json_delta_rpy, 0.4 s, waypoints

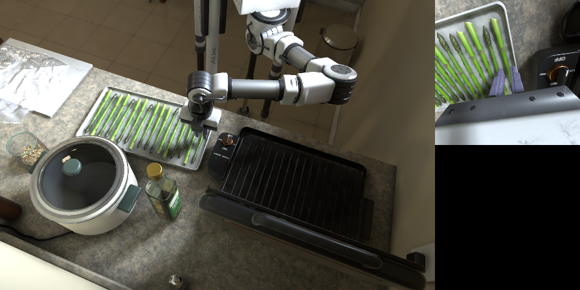R 525 -287 959, 0 0 -100, 50 87 0, 14. Base. Camera 1008 -377 1756, -47 14 -87, 24 97 3

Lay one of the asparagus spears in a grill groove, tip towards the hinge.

{"arm": {"position": {"x": 0.2, "y": -0.4, "z": -12.9}, "rotation": {"roll": -0.2, "pitch": -0.1, "yaw": 0.0}}, "base": {"forward": -0.3, "left": 0.0, "turn_left": 0.0}}
